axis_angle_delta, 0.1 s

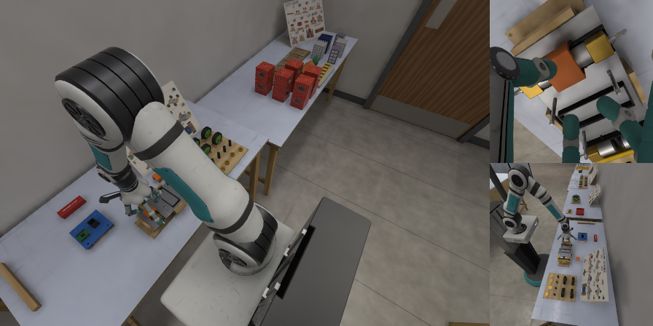R 498 46 975, 1 0 -100, 7 -100 0, 52, tips 0 -35 146, 99 -32 140, 20 27 146, -20 27 145, -99 -32 140. Base. Camera -18 127 1735, 32 -49 -81, -83 -55 0

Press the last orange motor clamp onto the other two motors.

position: 2.6 -2.6 0.7; rotation: 0.00 0.00 1.00 15.7; gripper: 5.9; thumb: 0.0 -0.2 0.0; index: 1.1 -0.3 -0.8; middle: 0.2 0.3 0.0; ring: -0.1 0.2 0.0; little: -1.2 -0.4 -1.0
